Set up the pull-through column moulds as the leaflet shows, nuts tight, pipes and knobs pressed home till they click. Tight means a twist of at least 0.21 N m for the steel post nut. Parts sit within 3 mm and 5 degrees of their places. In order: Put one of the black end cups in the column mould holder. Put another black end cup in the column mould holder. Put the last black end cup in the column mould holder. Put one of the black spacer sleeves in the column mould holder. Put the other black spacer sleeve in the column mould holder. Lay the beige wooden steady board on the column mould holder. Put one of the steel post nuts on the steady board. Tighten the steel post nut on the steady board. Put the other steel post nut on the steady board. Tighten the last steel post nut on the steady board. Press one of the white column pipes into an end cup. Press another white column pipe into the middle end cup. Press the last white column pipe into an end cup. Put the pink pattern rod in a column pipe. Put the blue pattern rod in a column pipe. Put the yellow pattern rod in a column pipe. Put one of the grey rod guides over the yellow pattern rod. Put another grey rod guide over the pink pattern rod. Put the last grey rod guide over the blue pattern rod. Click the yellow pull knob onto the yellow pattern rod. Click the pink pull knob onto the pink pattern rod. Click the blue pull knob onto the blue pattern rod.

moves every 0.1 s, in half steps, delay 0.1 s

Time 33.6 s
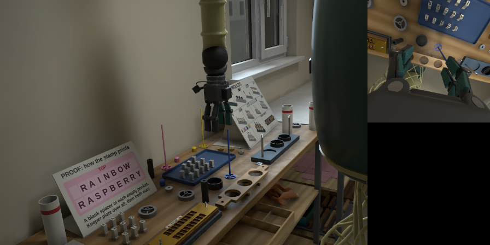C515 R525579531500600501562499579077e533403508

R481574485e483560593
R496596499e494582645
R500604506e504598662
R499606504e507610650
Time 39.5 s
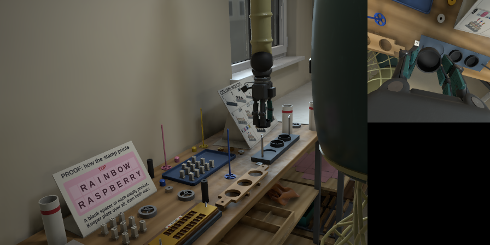C515 R577592581500600499561501579055e578414569

R523562522e536562554
R507578506e528576559
R498576500e526574554
R500564500e525564541
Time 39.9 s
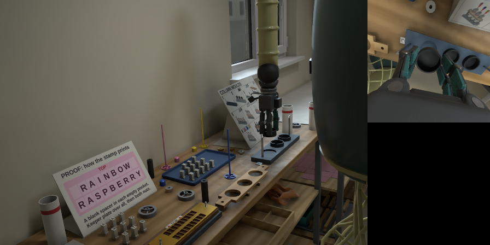C515 R583606587500600499561500579055e586428581

R498546500e521548530
R501530496e515534520
R499518496e511520513
R500512498e508514508
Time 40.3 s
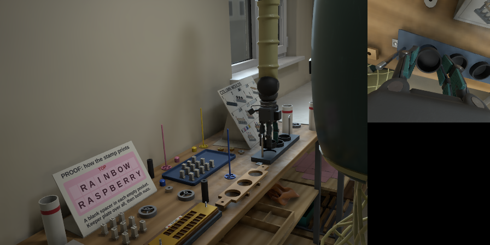C515 R583617587501600499561500579055e589439588

R498504500e503506503
Re500502500
hold
hold
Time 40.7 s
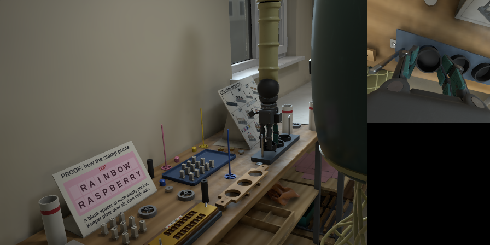C515 R583619587500600499561500579055e590441589

hold
hold
R499506498502500500500
R497514497504500501500
